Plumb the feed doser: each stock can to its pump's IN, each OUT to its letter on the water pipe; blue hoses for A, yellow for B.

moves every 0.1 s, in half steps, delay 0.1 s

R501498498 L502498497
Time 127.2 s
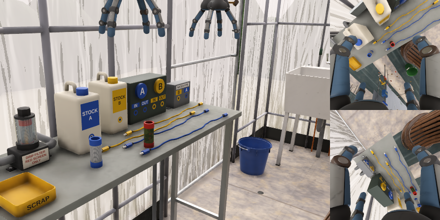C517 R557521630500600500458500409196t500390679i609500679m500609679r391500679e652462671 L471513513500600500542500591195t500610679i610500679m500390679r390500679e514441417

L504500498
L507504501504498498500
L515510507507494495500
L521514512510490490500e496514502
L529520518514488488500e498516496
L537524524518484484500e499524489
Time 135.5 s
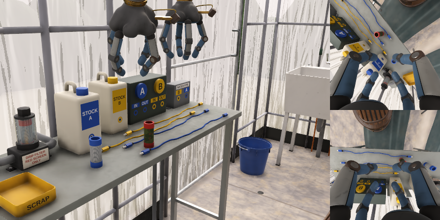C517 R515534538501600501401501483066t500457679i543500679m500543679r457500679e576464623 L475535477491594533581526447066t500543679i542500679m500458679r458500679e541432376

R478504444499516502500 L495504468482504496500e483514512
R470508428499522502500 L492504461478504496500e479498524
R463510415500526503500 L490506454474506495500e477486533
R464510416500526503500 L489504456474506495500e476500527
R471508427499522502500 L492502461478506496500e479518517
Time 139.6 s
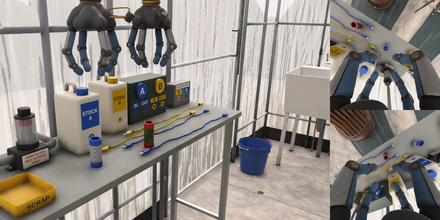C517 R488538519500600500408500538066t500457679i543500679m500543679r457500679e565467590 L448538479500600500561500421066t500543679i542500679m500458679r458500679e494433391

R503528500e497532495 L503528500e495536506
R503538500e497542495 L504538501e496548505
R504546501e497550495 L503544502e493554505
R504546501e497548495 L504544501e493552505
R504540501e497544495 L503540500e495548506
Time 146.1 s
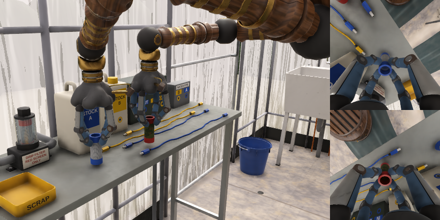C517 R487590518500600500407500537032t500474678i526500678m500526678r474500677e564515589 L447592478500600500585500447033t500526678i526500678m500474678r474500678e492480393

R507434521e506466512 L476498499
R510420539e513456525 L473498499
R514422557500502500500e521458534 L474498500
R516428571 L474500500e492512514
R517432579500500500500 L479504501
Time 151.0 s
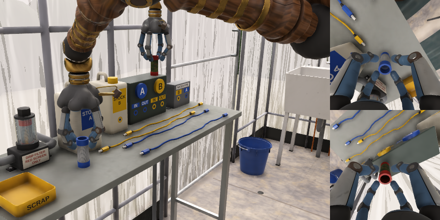C517 R488546623500600500407500538055t500463679i538500679m500537679r463500679e592493622 L437593478499600500585501447056t500538679i538500679m500462679r462500679e490482395

R516452500500504500500 L516450500501498498500
R542466502500510500500 L542466502504494501500
R567490509500520500500e552496538 L568484510509490502500
R587510522500528500500e570506550 L587494528512484504500
R594528533498534499500e577518550 L594502546515480504500e507506485
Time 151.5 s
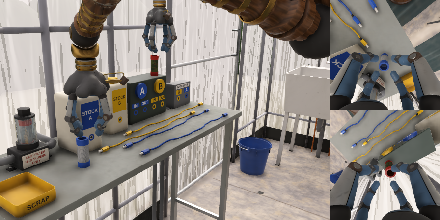C517 R495537624500600501411499545055t500463679i538500679m500537679r463500679e599488626 L445583478499600503587503451056t500538679i538500679m500462679r462500679e494475391

R589544539497536500500e577530548 L590508560515478504500e495532491
R580556540497534500500e576534542 L577514570513476503500
R575564541499534502500 L564516581510474503500
R571568543499532502500 L554518590506472502500
R567570545499532502500 L543518597503474500500
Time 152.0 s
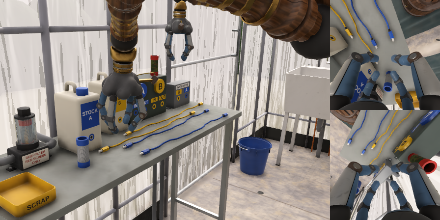C517 R518550634499600501430499571055t500463679i538500679m500537679r463500679e622495640 L466586496492599514595512472056t500538679i538500679m500462679r462500679e493477392

R564572545499532502500e562542521 L535516601500476500500e457516603
R562572544499532502500e559540518 L529514602498478499500e462512613
R562570544500532500500e556542513 L529510602498480499500e468516615
R562572544500532500500e551544509 L531508600497482498500e474522614
R561572543498532499500e548542507 L533506600495484496500e480524616
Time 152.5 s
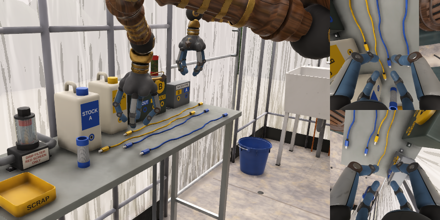C517 R534570647497600501455498589055t500463679i538500679m500537679r463500679e641506646 L475591523490599511599511494056t500538679i538500679m500462679r462500679e483480419

R558572540498532499500e540542504 L538504598497486495500e488522615
R548570535500530497500e532540502 L543502597497488495500e495520610
R539564528500524497500e521536499 L547500595497490495500e502518608
R529554518498516499500e511532499 L551498594497492495500
R517544511500508500500 L552496589495492496500
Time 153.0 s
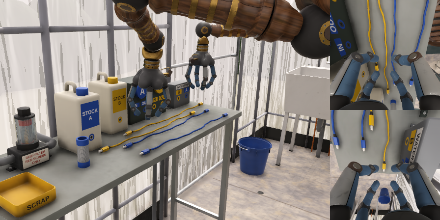C517 R548590657499600500481500598055t500463679i538500679m500537679r463500679e653517647 L485592551494600505600506507056t500538679i538500679m500462679r462500679e480485449

R508530503500504500500 L553498588498494496500
R504514498501502498500 L552502586498494496500e520528597
L547504580497496495500e526522594
L540506572498496496500
R500496497 L526512558500498497500
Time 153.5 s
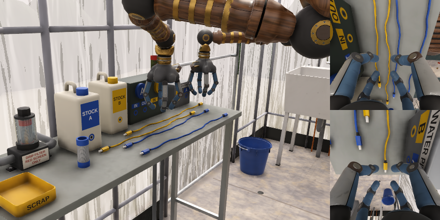C517 R551597659500600500486500599055t500463679i538500679m500537679r463500679e655521647 L499593575498600501599502512056t500538679i538500679m500462679r462500679e485490476

L511518541
L501516524501500498500
L499508507
L500500500
hold
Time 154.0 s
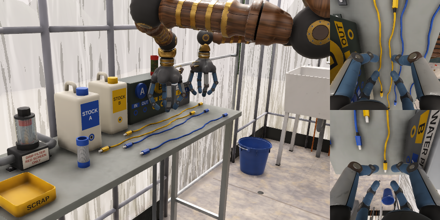C517 R551597659500600500486500599055t500463679i538500679m500537679r463500679e655521647 L502597586500600500599500514056t500538679i538500679m500462679r462500679e488496487

hold
L500498497
hold
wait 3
R499496494 L499498494
R498496493 L498498493
